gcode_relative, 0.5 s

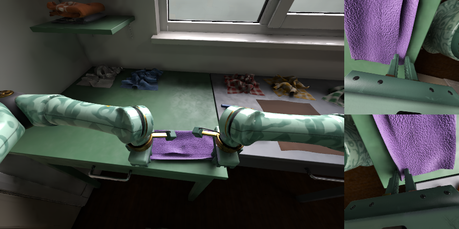R 412 -131 775, 5 0 -100, 100 -1 5, 15. L 395 107 775, 5 -1 -100, -100 0 -5, 16. Base. Head 5 48. Camera 225 7 1198, 67 6 -74, 9 -100 0

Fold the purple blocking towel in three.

T1 G91 G1 X3.4 Y-0.7 Z0.1 A0.0 B0.0 C0.1 S2.8
T2 G91 G1 X3.3 Y-0.4 Z0.8 A0.0 B-0.2 C0.0 S3.9
